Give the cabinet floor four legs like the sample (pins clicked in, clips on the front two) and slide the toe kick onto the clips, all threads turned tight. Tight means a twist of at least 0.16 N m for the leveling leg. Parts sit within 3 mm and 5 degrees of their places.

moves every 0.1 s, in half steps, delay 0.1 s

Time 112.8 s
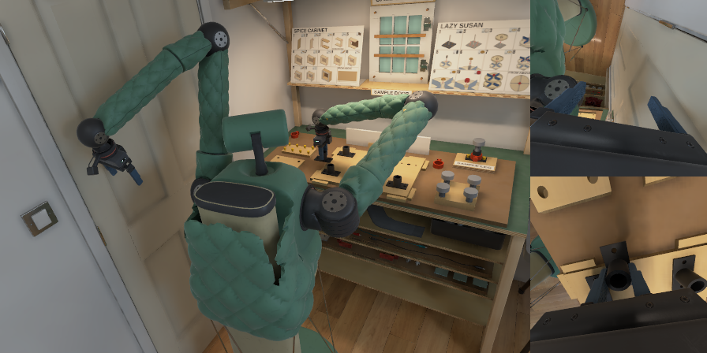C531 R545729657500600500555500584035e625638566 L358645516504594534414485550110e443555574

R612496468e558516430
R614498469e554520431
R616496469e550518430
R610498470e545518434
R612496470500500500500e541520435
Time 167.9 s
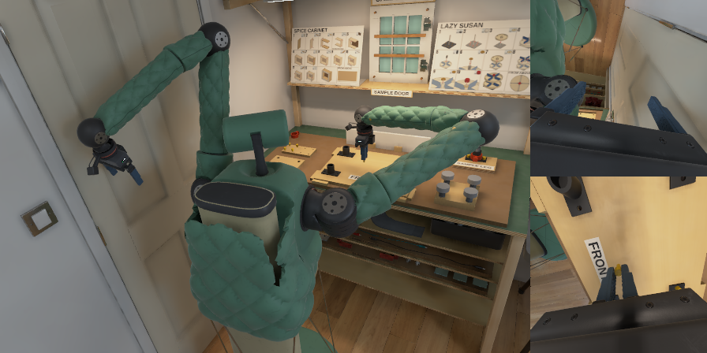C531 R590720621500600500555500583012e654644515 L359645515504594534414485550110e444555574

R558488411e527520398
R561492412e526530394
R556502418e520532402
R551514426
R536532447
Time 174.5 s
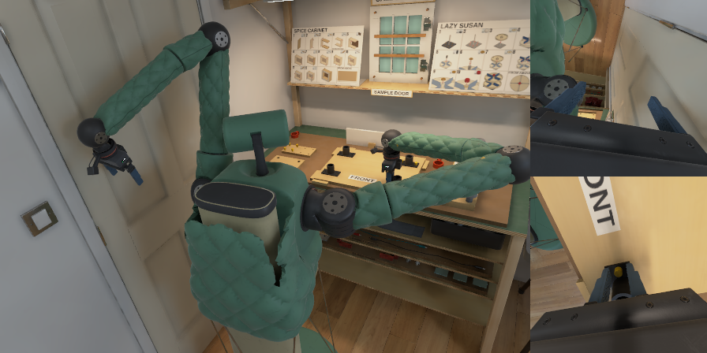C531 R608738596500600500555500583028e662660485 L358645515504594534414485550110e443555575

R483426512
R464422534e489458547
R446444556e485456580
R430472574e480460605
R425496582e476474618
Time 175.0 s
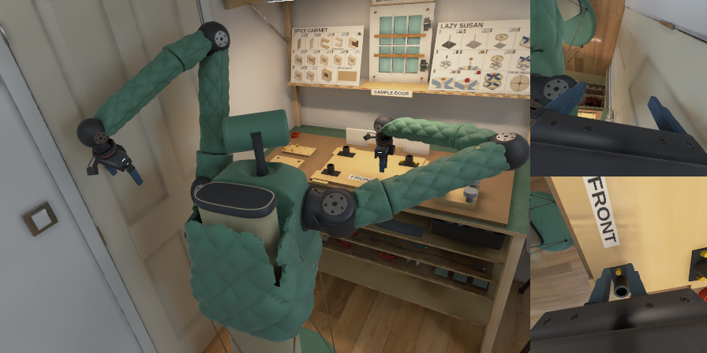C531 R600723604500600500555500583028e660652493 L358645515504594534414485550110e443555575

R425502582e472478615
R426502579e467478612
R423500578
R420500579
R422502580e454494610
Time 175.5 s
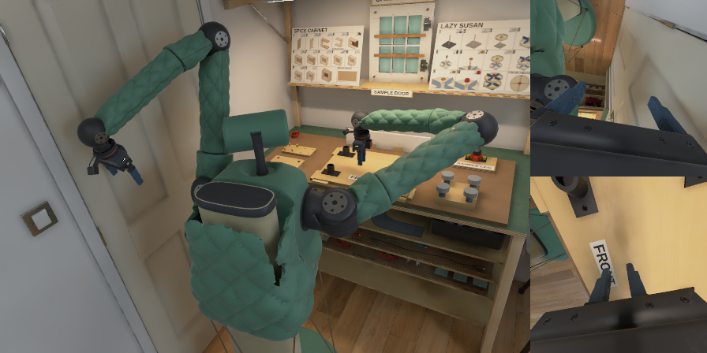C531 R579724628500600500556500583028e650644528 L358645515504594534414485550110e443555574

R423502582e448492610
R425502582e446496604
R423502582e444502603
R423502582e439504600
R424502580e437506595
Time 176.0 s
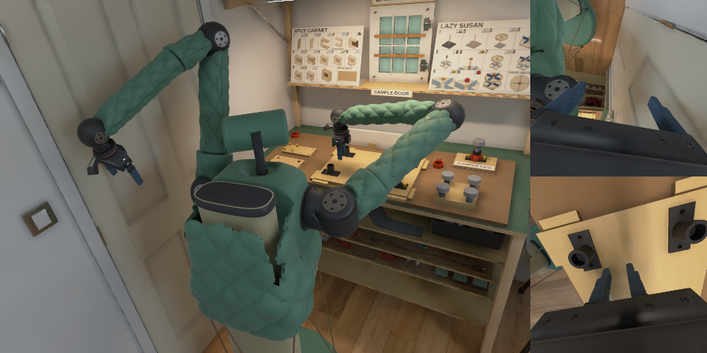C531 R561726647500600500555500583028e639642549 L358645515504594534414485550110e443555574

R424502580e433510594
R422502580e429512591
R424502580e426514587
R424502580e425518584
R425500582e421520583
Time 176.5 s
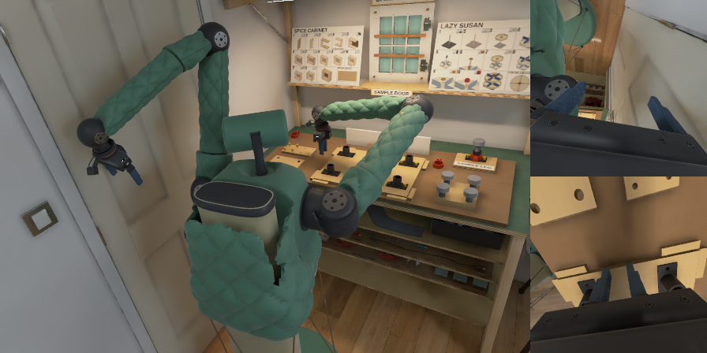C531 R540727671500600499555500583028e618644576 L358645516504594534414485550110e443555574

R427500581e419522577
R428502579e416524574
R424504580e410530574
R426502579e408528568
R427502577e405532565
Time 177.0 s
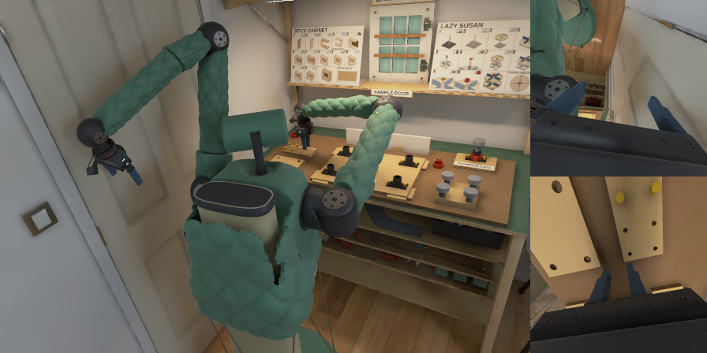C531 R522728690501600499555500583028e600647591 L358645516504594534414485550110e443555574

R430500574e405530558
R442506564
R455512551
R472518532
R486518515
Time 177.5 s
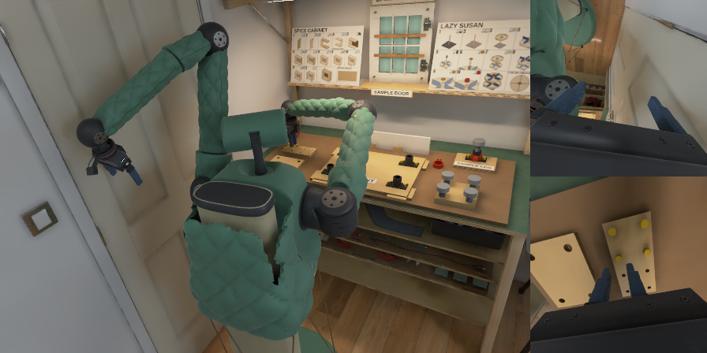C531 R506732708500600499555500583028e577655605 L358646516504594534414485550110e444555574

R497512505
hold
hold
R499498496
hold
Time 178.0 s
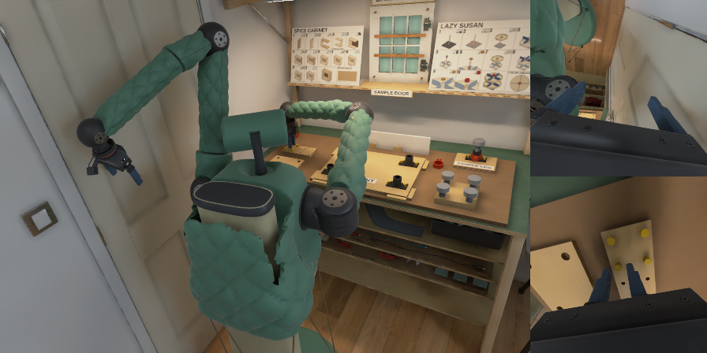C531 R506733709500600500555500583028e576656606 L358645516504594534414485550110e444555574

hold
hold
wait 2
R503496495
R505496494
hold
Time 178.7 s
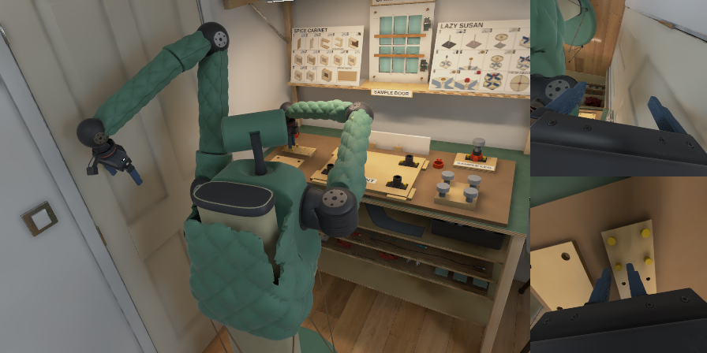C531 R506734709500600500555500583028e576656606 L358645516504594534414485550110e444555574

R503496497
hold
hold
R501510496
R501522496
R501524498
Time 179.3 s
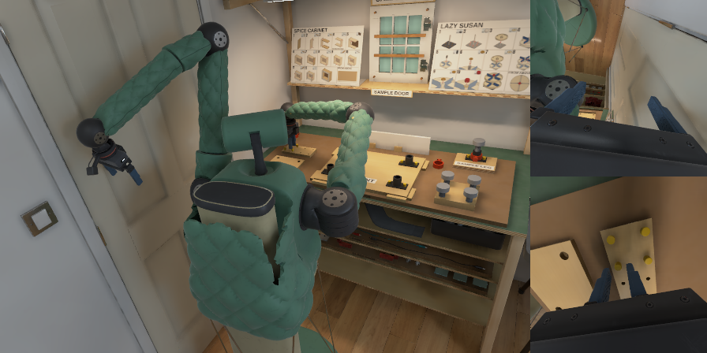C531 R506735708500600500555500583028e577656606 L358645516504594534414485550110e444555574

R499514498
R499506498
hold
hold
R501496498500500500472
R501496498
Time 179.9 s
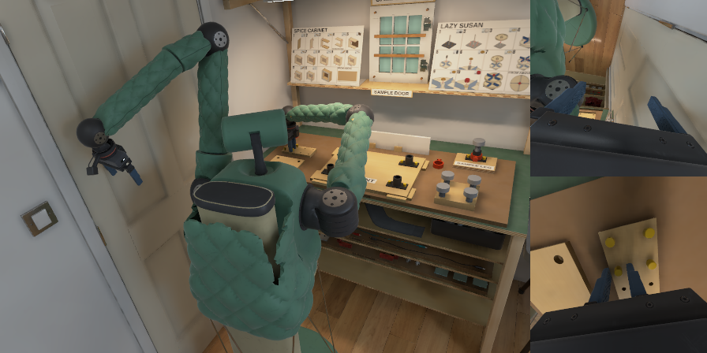C531 R506739708500600500555500583028e577659606 L358645516504594534414485550110e444555574

hold
hold
hold
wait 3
R501478498
R503456495
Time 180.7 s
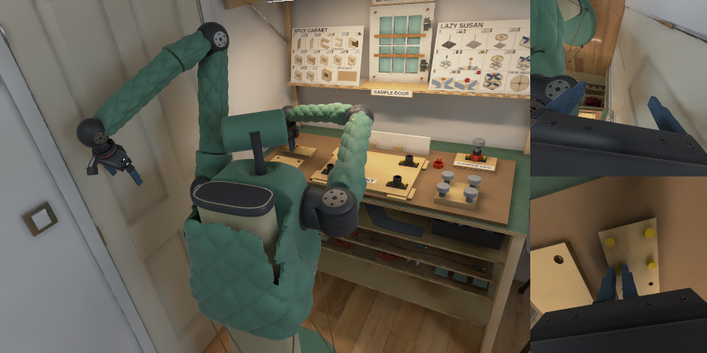C531 R506739709500600500555500583012e577659606 L358645516504594534414485550110e444555574

R514430490
R532420482
R562434469
R586456459e569476460
R600478452e578484455
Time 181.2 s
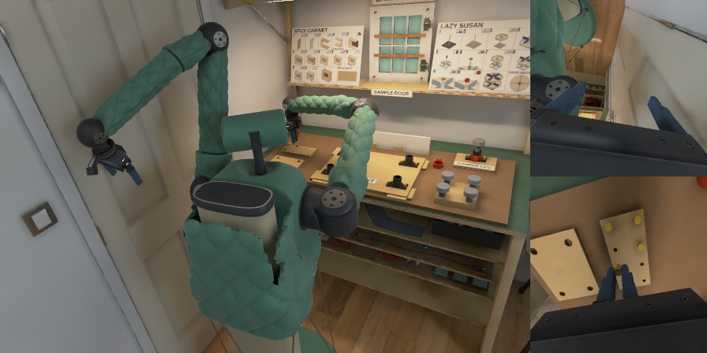C531 R512724705501600500555499583012e583650602 L358646516504594534414485550110e444555574

R602484452e580492453
R600490451e577498451
R600490451e575500450
R598488451e572500447
R602488450e571500445
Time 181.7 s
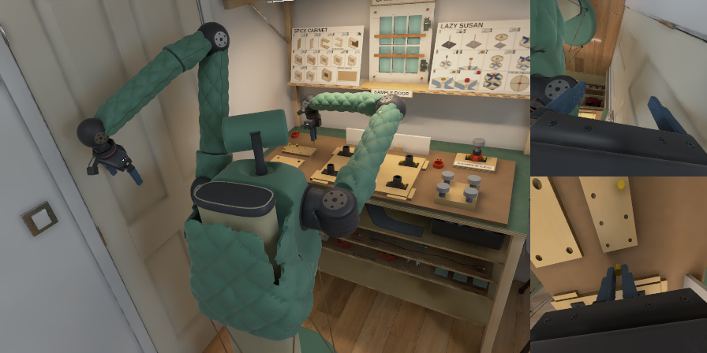C531 R538721693500600500555500583012e605646587 L358645516504594534414485550110e443555574

R604488449e570502441
R600488451e564504443
R600490451e562508441
R602490450e559506440
R595502454e552510444
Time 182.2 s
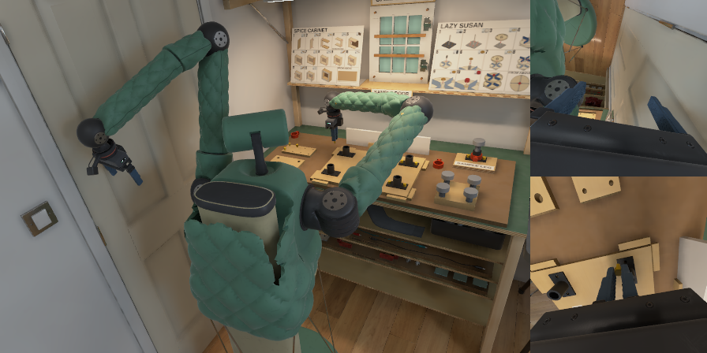C531 R564718681500600500555500583012e623645571 L358645515504594534414485550110e443555574

R584516460500500500500e544516453
R556536472
R529546485
R508544493
R499530498
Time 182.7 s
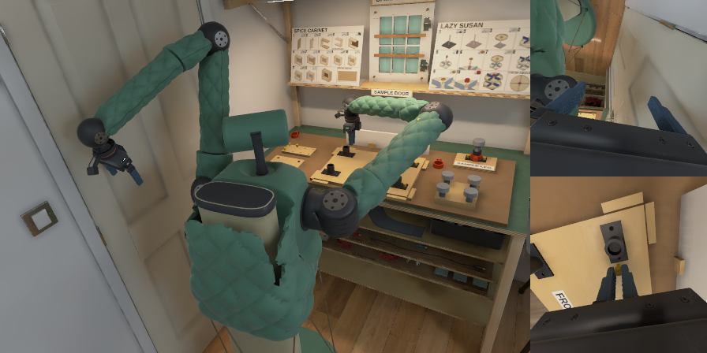C531 R582724673500600500555500583012e634648559 L358645515504594534414485550110e443555574

R498510499
hold
hold
R498498499
hold
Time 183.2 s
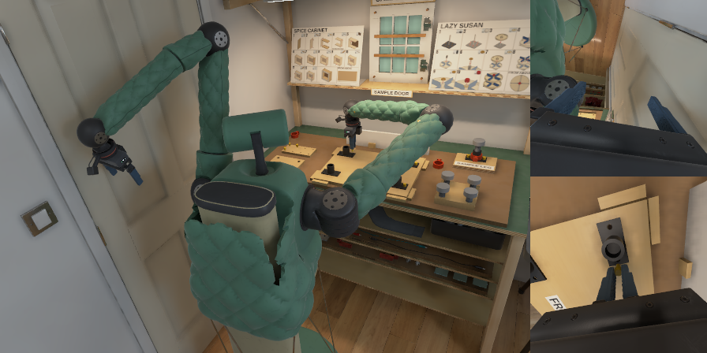C531 R583729672500600500555500583012e635650559 L358645515504594534414485550110e443555574

hold
hold
hold
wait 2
R498496499
R496496499
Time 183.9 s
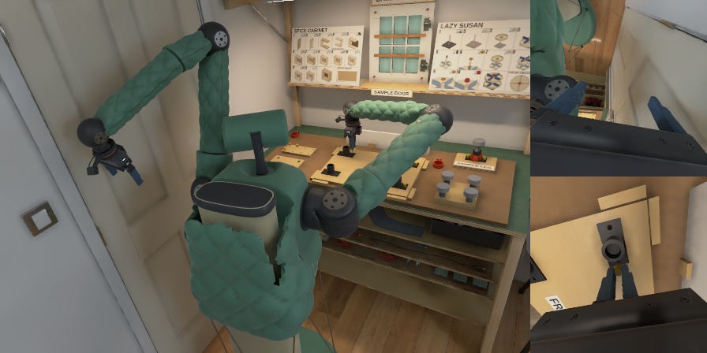C531 R583729672500600500555500583012e635650560 L358645515504594534414485550110e443555574

hold
hold
hold
R498510499
R500522500
R500526500
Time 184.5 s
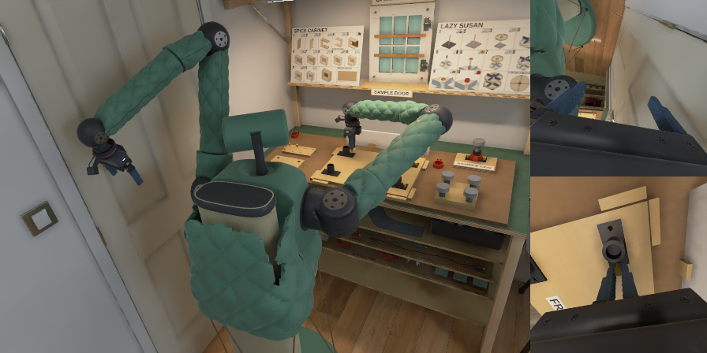C531 R582729673500600500555500583012e634651560 L358645515504594534414485550110e443555574

R500520500
R498516499
R497512497
hold
R498504499
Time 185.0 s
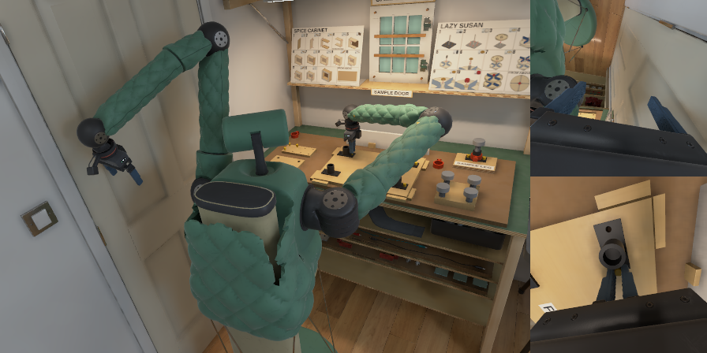C531 R582735673500600500555500583012e635653561 L358645515504594534414485550110e443555574

hold
hold
R498508499
R498516499
R498522499
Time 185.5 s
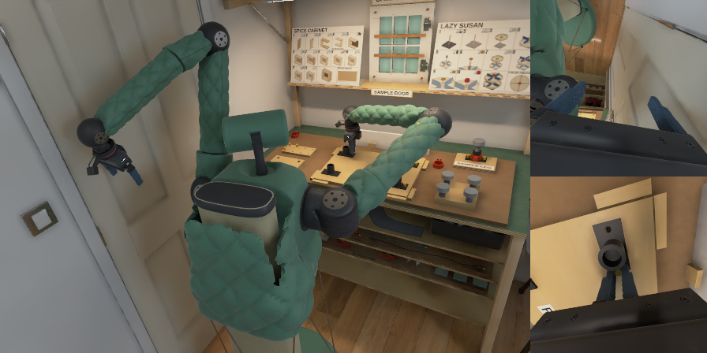C531 R582736673500600500555500583012e635654561 L358645515504594534414485550110e443555574

R498520499
R498526499
R498532499
hold
hold
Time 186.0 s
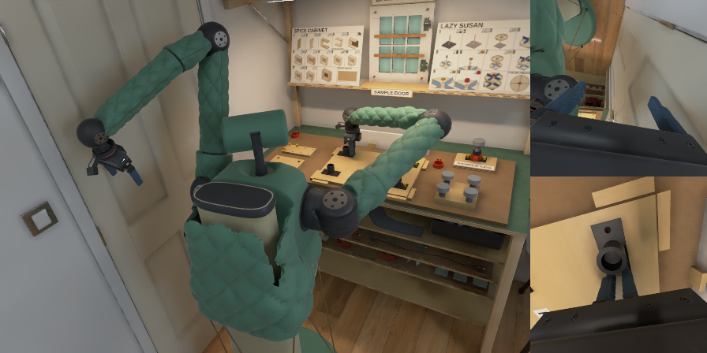C531 R582738673500600500555500583012e635656562 L358645515504594534414485550110e444555574

R499510498e496506507
R499500498e495498506
R498496499
R498494499
hold
hold
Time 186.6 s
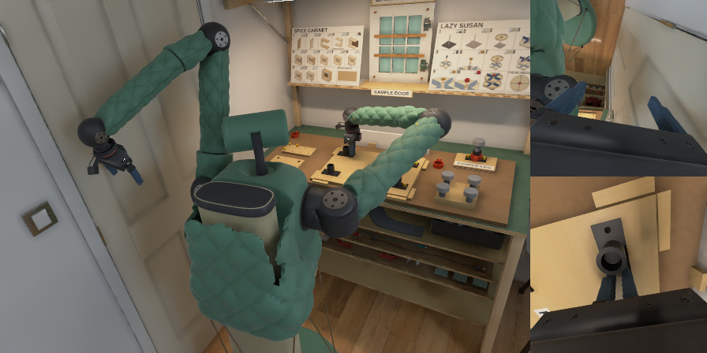C531 R582738673500600500555500583012e634654561 L358645516504594534414485550110e444555574

hold
hold
R498492499500500500515
hold
hold
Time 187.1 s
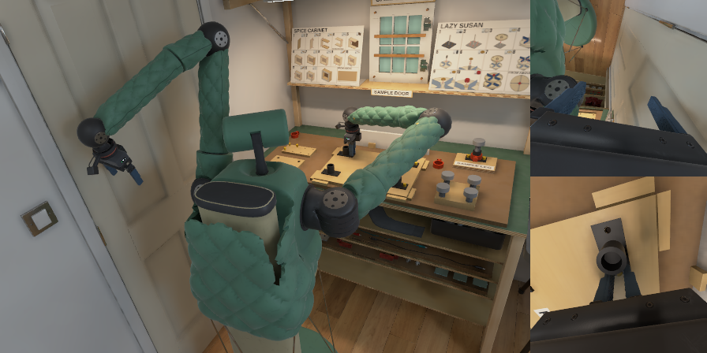C531 R582738673500600500555500583027e634654561 L358645515504594534414485550110e443555574

R499498498
R499494498
R499472498
R494444502
R474424516
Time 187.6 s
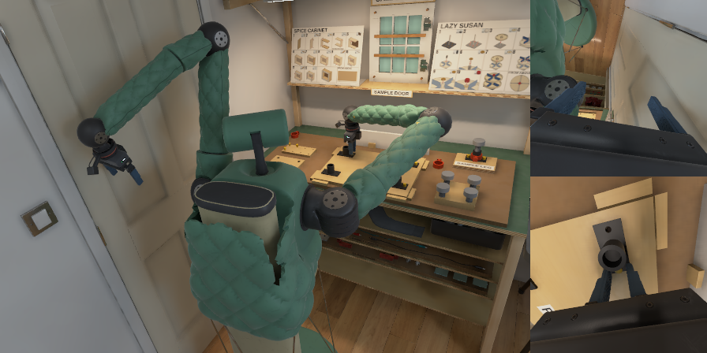C531 R582734673500600500555500583027e634653561 L358645516504594534414485550110e443555574

R447424533
R425456548e443484561
R409482559e430496578
R404502563e425510582
R404504563e422516580
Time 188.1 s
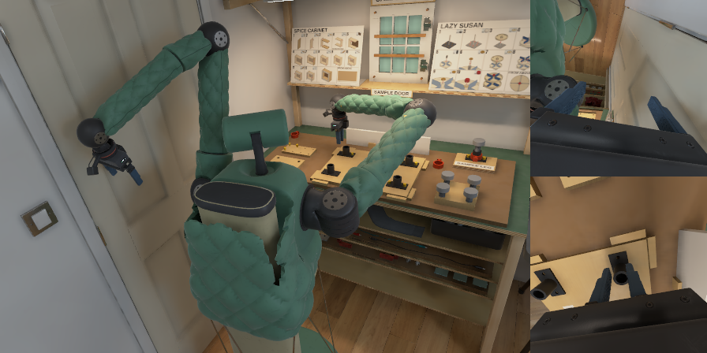C531 R566723684500600499555500583027e624647571 L358645515504594534414485550110e443555574

R402504563e418518580
R404504561e415520576
R406504560e412524573
R407504560e408522568
R404502563
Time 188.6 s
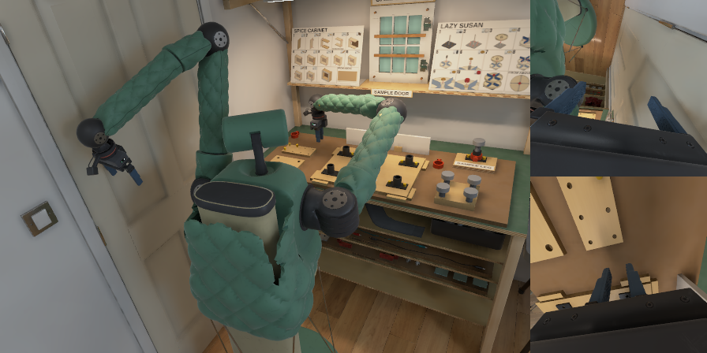C531 R541725701500600499555501583027e604650589 L358645516504594534414485550110e443555574

R408504562
R409506559
R416508555
R434518543
R454528529
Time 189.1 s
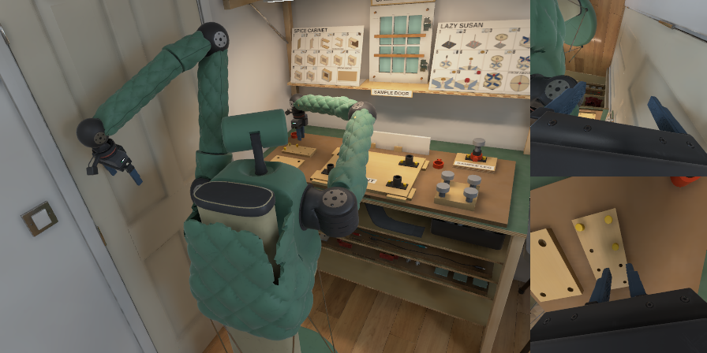C531 R518727717500600499555501583027e579655605 L358645516504594534414485550110e443555574

R477530513
R491522505
R499512498
hold
hold
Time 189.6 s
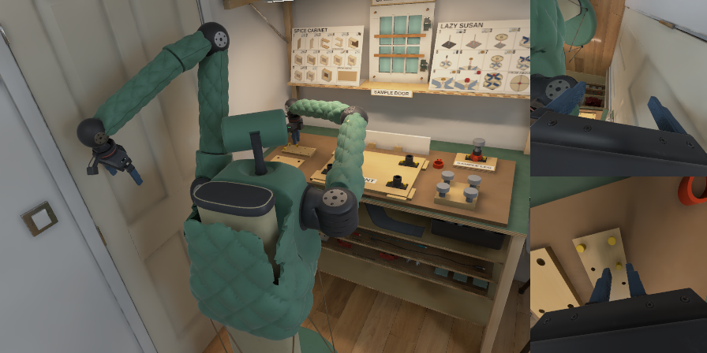C531 R513734720500600500555500583027e571661609 L358645516504594534414485550110e444555574

hold
hold
hold
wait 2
R503496497
hold
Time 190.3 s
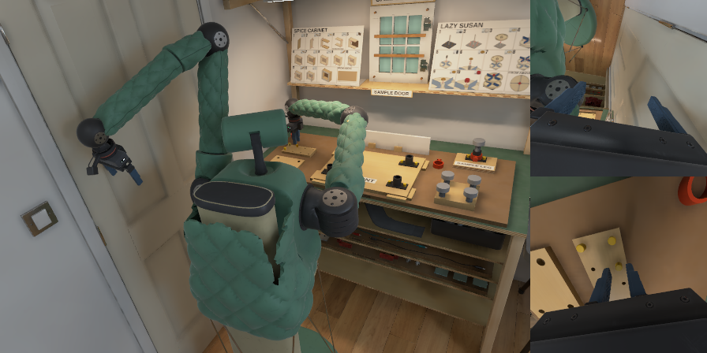C531 R513734720500600500555500583027e571661609 L358645516504594534414485550110e444555574

R503496495
hold
hold
hold
R501510498
R501524498
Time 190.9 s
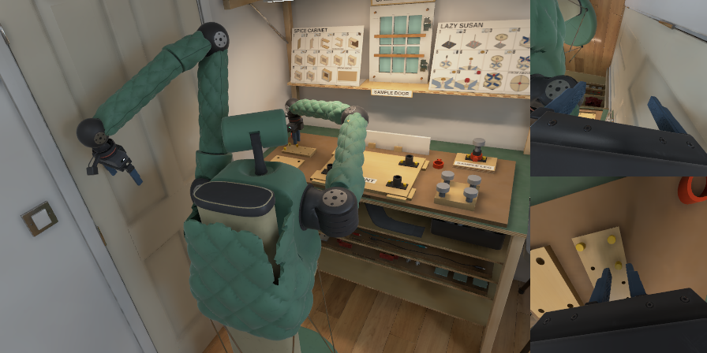C531 R514733720500600500555500583027e572661608 L358645516504594534414485550110e444555574

R501526498
R499514498
R499504498
hold
R501496496502500499473
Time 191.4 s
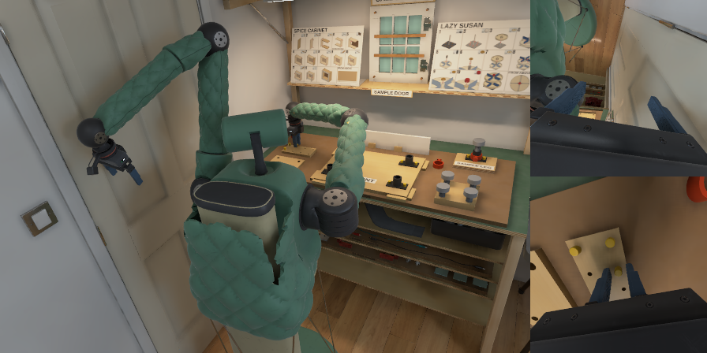C531 R514739720500600500555500583027e571664609 L358645516504594534414485550110e444555574

hold
hold
hold
hold
hold
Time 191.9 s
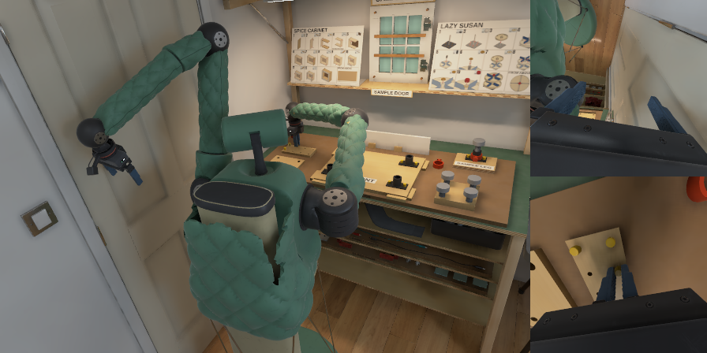C531 R514739720500600500555500583012e572663609 L358645516504594534414485550110e444555574

R501476498
R505454494
R519430486
R537424472
R565438453e562462469
R586462438e583472458
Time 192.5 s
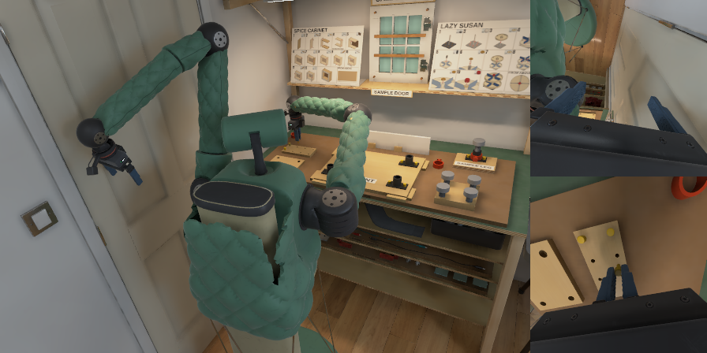C531 R519725717501600501555499583012e580654604 L358645516504594534414485550110e444555574

R598478432e594482450
R597484433e591490447
R597486433498500501500e587490444
R596484431e584490441
R596482431e581492437
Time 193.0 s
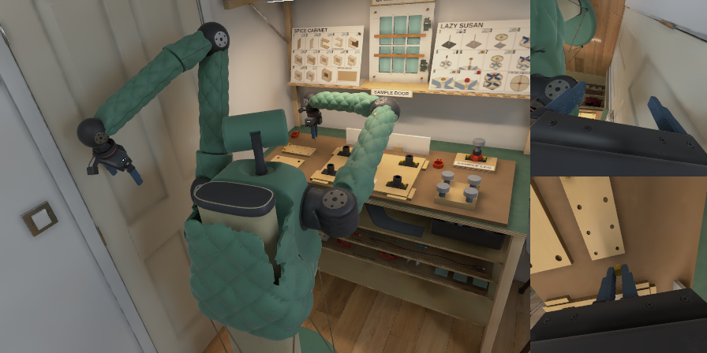C531 R543721700500600501555499583012e606647588 L358645516504594534414485550110e443555574

R596484431e577496437
R591494435e571504438
R586506438e564508443
R560530457
R533546477
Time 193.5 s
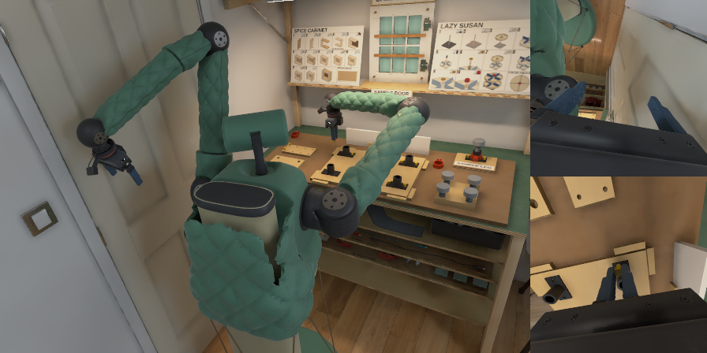C531 R566720684500600500555500583012e624647571 L358645515504594534414485550110e443555574

R512548490
R501530498
R498512499
hold
R499496496
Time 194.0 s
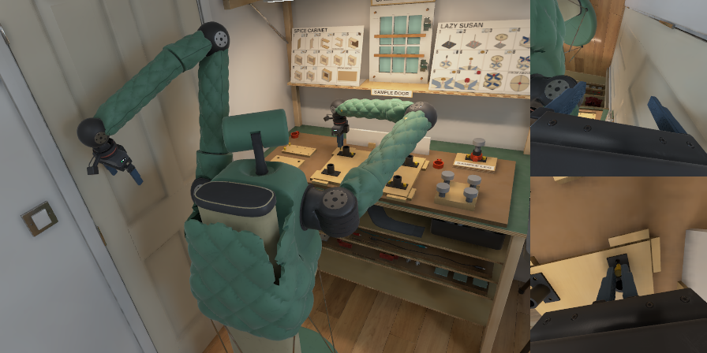C531 R569729682500600500555500583012e625651571 L358645516504594534414485550110e443555574

hold
hold
hold
hold
hold
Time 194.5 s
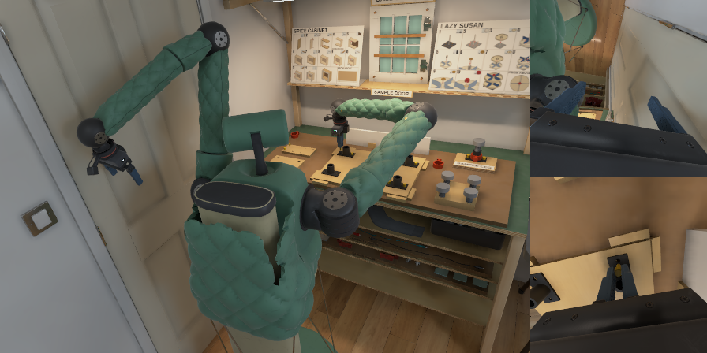C531 R569729682500600500555500583012e625651571 L358645516504594534414485550110e443555574

R496496499
hold
hold
hold
R499510498
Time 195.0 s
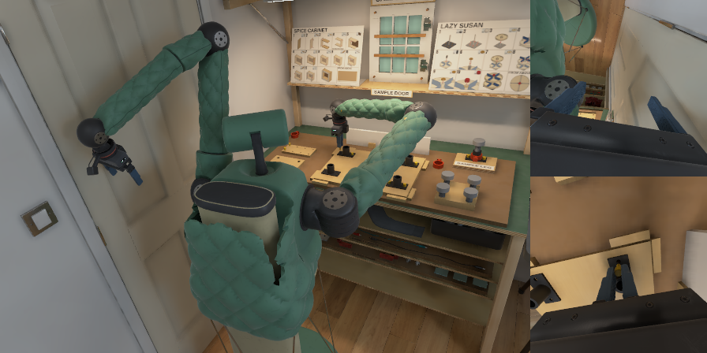C531 R568729682500600500555500583012e625651571 L358645515504594534414485550110e443555574

R499522498
R499526498
R499518498
R499514498
R499512498
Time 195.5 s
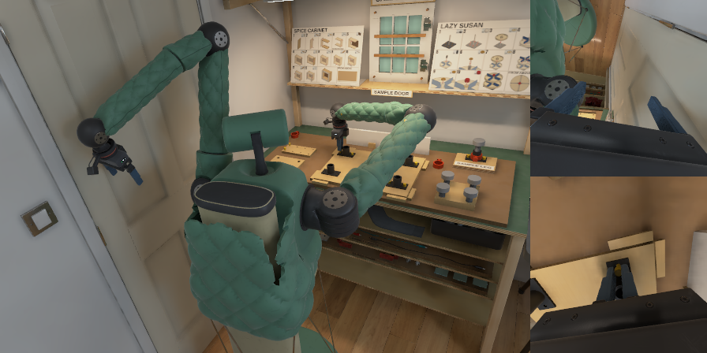C531 R568734682500600500555500583012e625653572 L358645516504594534414485550110e443555574

R499508498
hold
hold
hold
R499506498
R499514498
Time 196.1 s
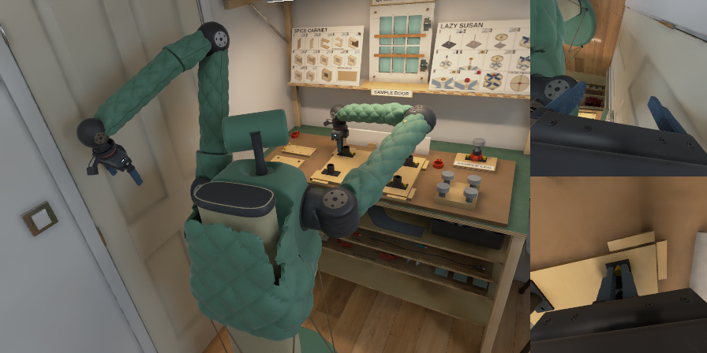C531 R568736682500600500555500583012e625654572 L358645515504594534414485550110e443555574

R499518498
R499520498e495514510
R499526498e495516510
R499526498e495516510
R499526498
